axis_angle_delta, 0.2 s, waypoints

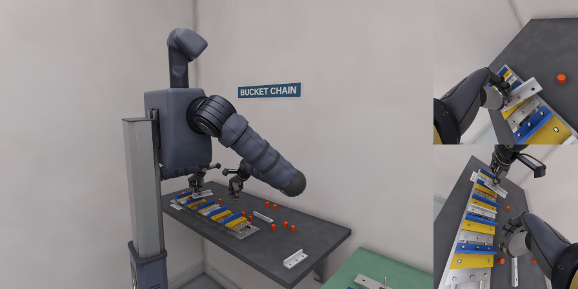R 353 86 135, 1 4 -100, 18 98 4, 15, tips 15 32 124, 24 62 125, 7 62 125, -10 40 64, -21 40 58. L 280 343 96, 1 5 -100, -8 -100 -5, 0, tips 15 -39 124, 24 -54 125, 6 -54 125, -10 -42 56, -22 -42 51. Base. Camera -323 -890 617, 50 85 -18, 86 -51 -2

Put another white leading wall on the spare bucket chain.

right position: 2.1 -6.5 0.0; rotation: -0.09 0.03 -0.99 7.5; gripper: 1.5; thumb: 0.0 -0.1 0.0; index: 0.0 0.0 0.0; middle: 0.0 0.0 0.0; ring: 0.0 0.0 0.1; little: 0.0 0.0 0.2
left position: -2.4 -2.3 -0.5; rotation: 0.00 0.05 1.00 12.6; gripper: 0.0; thumb: 0.3 -2.3 -1.0; index: -0.3 1.1 -0.5; middle: -0.1 1.2 -0.7; ring: 0.0 0.0 0.0; little: 0.1 0.0 0.0
base: 0.0 0.0 0.0
